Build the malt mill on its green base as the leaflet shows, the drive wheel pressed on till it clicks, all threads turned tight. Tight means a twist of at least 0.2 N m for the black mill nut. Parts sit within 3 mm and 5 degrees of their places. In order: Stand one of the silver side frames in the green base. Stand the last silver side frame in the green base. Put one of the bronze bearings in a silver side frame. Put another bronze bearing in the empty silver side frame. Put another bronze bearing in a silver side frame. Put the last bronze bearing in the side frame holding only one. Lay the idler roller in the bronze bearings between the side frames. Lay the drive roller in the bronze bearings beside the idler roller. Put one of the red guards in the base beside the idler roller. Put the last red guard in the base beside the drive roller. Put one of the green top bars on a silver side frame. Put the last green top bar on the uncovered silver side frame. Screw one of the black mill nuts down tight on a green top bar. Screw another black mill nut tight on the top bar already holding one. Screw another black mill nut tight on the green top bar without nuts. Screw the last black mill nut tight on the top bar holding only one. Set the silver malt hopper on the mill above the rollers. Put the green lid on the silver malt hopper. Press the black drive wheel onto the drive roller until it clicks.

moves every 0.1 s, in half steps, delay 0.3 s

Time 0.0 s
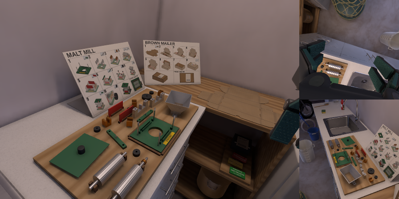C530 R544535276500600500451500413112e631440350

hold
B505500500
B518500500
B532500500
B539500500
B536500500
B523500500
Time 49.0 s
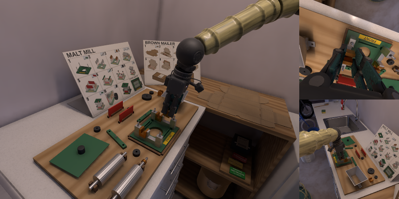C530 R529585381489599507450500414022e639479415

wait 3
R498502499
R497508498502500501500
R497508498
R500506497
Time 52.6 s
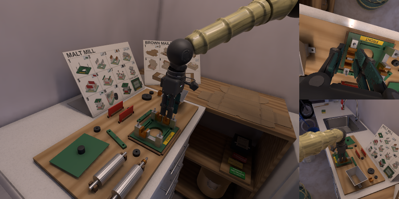C530 R528586385500600500442500419032e635481416

R495496598501560498500e504502501
R496498596500560500500e500504503
R496500596502560501500e498504503
R498500597503560500500e493504502
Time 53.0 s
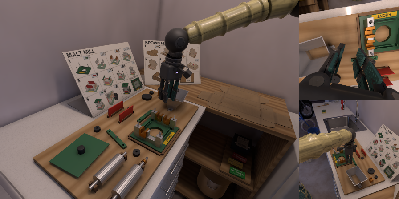C530 R527581402500600500417500444032e639480417

R496502596501560498500e487506500
R495506598503560500500e484508500
R494514592502556501500
R496526586502552501500
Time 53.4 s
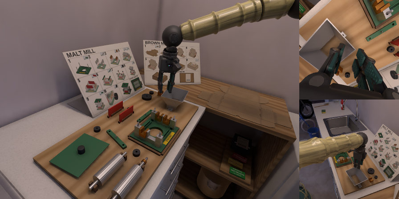C530 R526581426501600500400501491032e639482418

R498536567503542500500
R497540543503528500500
R498536522502514501500e488520509
R499524507e497514508
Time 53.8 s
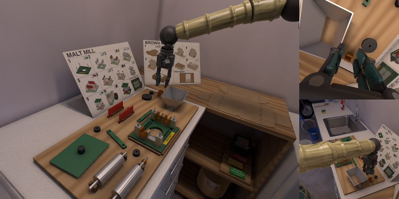C530 R525584446501600499406501533032e634485418

R502514501e499508504
R500506497500500500500
hold
hold
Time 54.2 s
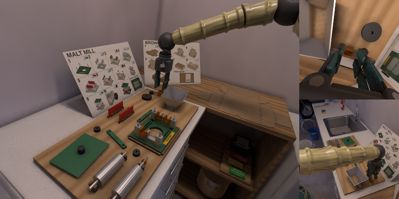C530 R525592453500600500411500546032e631488419

hold
R500518500
R502538501
R502542501
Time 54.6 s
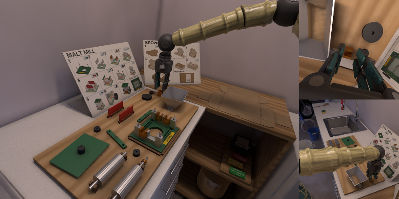C530 R525593452501600500411501546032e631489420

R500530500
R501518498502500501500
R500508497e503506505
R500502497
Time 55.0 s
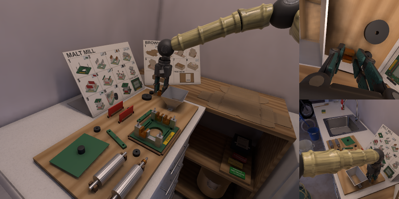C530 R525599453501600500411501546032e629491420

hold
hold
hold
hold
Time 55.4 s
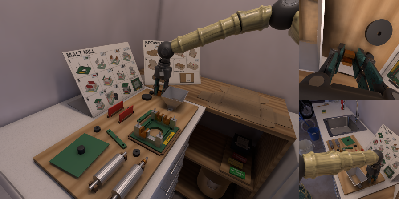C530 R525602453500600500411500546032e629492421

hold
R500498500500500500467
hold
hold
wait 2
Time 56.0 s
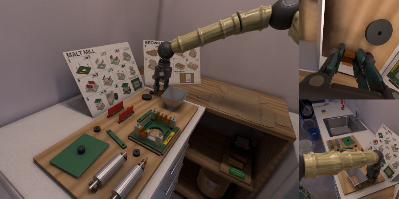C530 R525602453500600500411500546029e629492421

hold
R500488497
R500466497
R500442484501494498500
R497420465501486498500e517464485
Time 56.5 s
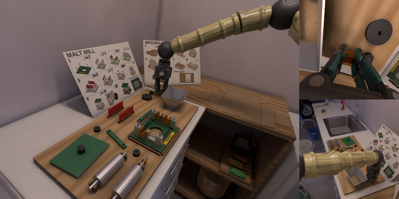C530 R525602453500600500411500546022e629492421

R493420441501476498500e519462482
R490434421501466498500e513464480
R487458406504458498500e506466479
R486472398504454498500e501472483
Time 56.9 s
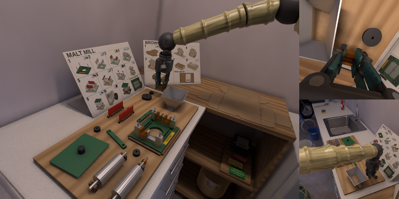C530 R524588448500600501408500540022e632487419

R487484393504452498500e495476483
R487488393503454500500e492480484
R486492395503454500500e490482484
R484492394503452500500e487484485
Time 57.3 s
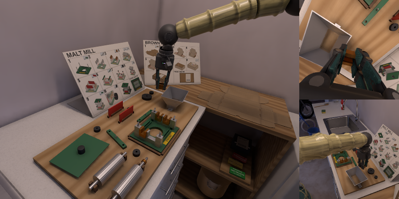C530 R522580428501600504400500509022e634479415

R484492394502452501500e485486483
R485492392502452501500e485486483
R487492393503454502500e482486484
R487492393503454502500e478486483
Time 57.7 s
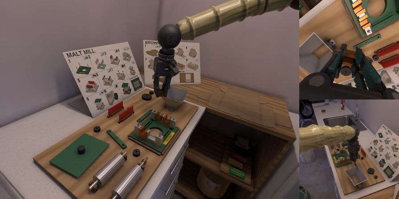C530 R519579405499600507404501474022e632475411

R487494393502452501500e475490483
R487498393502452501500e471494482
R486508398502454504500e468498483
R487520403502458504500e464502484
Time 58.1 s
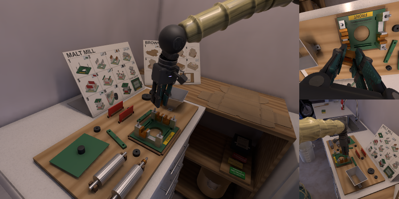C530 R517577382494599508419500442022e628471407

R490530421500466503500
R492538448499476502500
R495536473499486502500
R499526489
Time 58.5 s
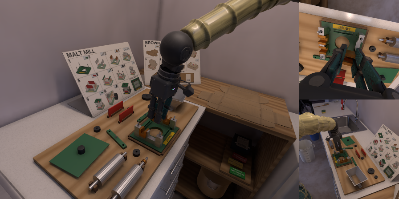C530 R515579363490599508439501421022e620470402

R501516496
R501508498
hold
R500500500
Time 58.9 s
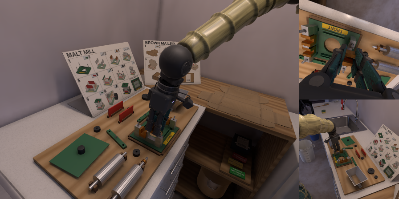C530 R514587356489599506449500414022e615472401

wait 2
R497502500
R497506500e493506502
R498508499503498500500e493506502
R500506500e496504502
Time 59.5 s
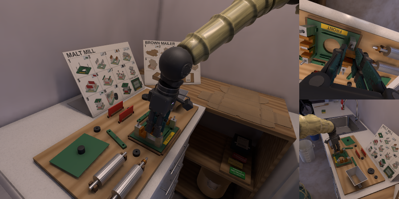C530 R514587356488599506449500414022e614472401

R502504497500500500500e498502499
R502504497
R501504498498500499500
R500506500498500496500
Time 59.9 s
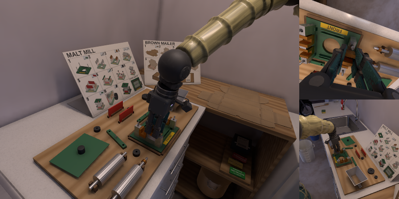C530 R513589356489599508450501414022e613473401

R500508500496500492500
R497510500493500489500
R496510502493500489500
R496512502493500489500
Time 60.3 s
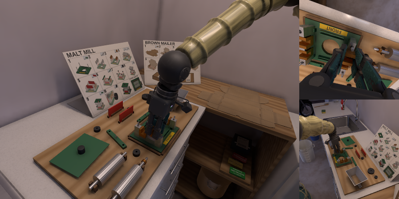C530 R514590356490599506449500414022e613474402

R497512500495500491500
R497512500
R498510499
R500508500500500500500
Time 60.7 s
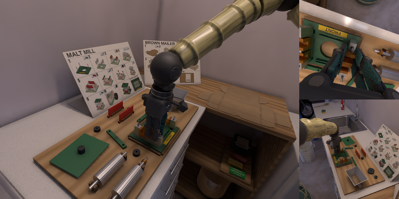C530 R513593356498600501449500414022e610478403

R500504500
R500502500
hold
hold
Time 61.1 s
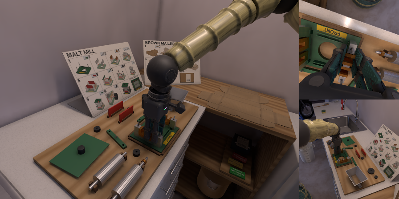C530 R513595356500600500449500414022e608480403

R500502500500500500533
hold
hold
R500500497
hold
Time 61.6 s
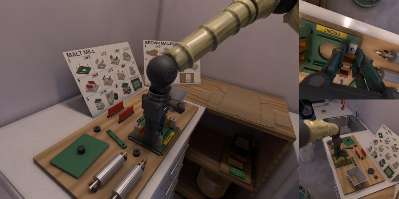C530 R513595356500600500449500414032e608480403

hold
R500488500e505500504
R500470500e512494504
R493458492500490500500e508492499
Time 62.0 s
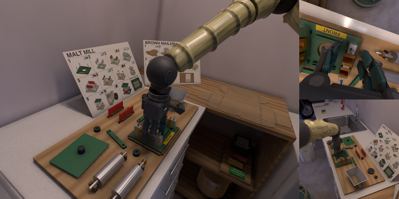C530 R513596356500600500449500414056e608480403

R482456481500472500500e495496493
R466466468500456500500e476508492
R460484461501444498500e460518489
R456498455500438500500e453526489
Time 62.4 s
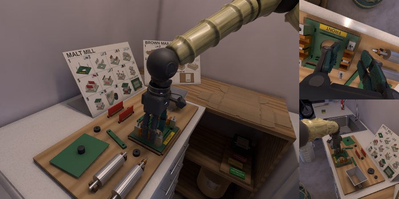C530 R512589355500600500454500411056e609479404

R456504455500436500500e450530489
R455506457500436500500e449532488
R455506457500436500500e450532486
R456506455500436500500e451532485
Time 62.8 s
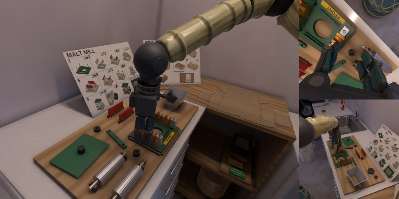C530 R503586346500600500495500400056e602482401

R456506455499436502500
R456508455499436502500
R456510458500438500500e453534479
R460510461500444500500e456536481
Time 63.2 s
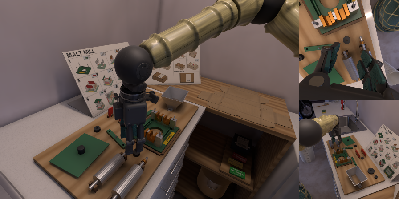C530 R494587337501600500541500409056e591489398

R466512466499452502500
R476510476499464502500
R484512482499476502500
R490510490500486500500
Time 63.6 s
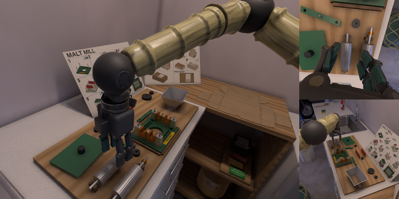C530 R485589328501600500576499435056e581496394

R495508496500494500500
R498504499
hold
hold
